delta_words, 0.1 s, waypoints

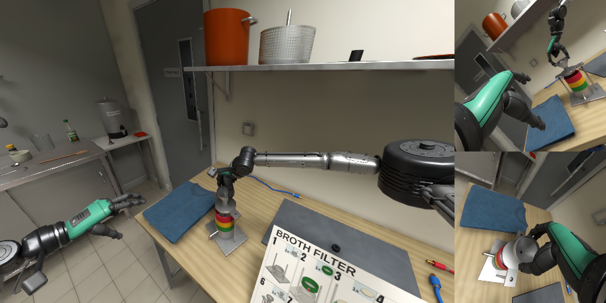R -6 422 466, -2 100 -2, -44 1 90, 63, tips 16 8 125, 24 86 125, 6 85 125, -10 43 56, -22 42 50. L -302 399 323, 41 74 53, -46 67 -58, 96, tips 15 12 123, 24 -105 124, 6 -106 125, -10 -40 66, -21 -39 60. Base. Camera 684, 0 46 89, 100 0 0

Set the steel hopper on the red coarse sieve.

R down 2 tipaway 0 close 14t503538492i498479498m499481496r500499500l500500500 L near 1 tipaway 0t500500500i499500500m500500500r500500500l500500500 B500500500
